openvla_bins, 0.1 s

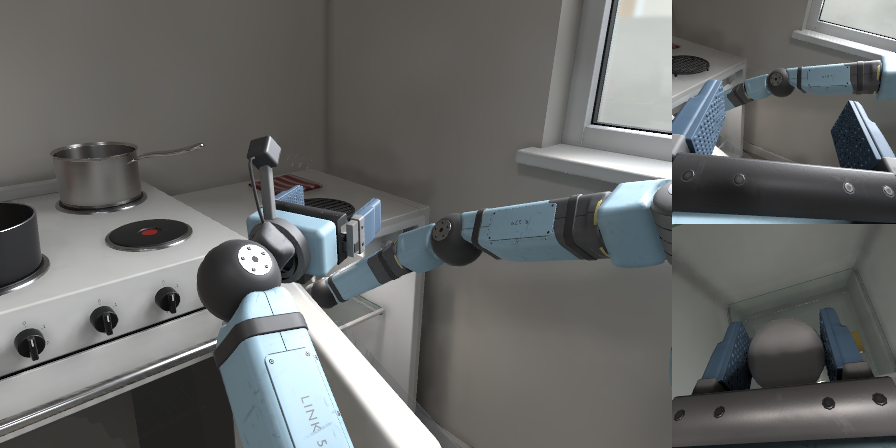R -102 215 1436, -45 27 85, 84 -18 51, 58. L -4 -16 621, 49 -40 77, 87 18 -46, 94. Camera 1285, 1 -94 -35

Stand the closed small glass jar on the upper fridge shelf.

128 128 128 128 128 128 130 128 128 128 128 128 128 255
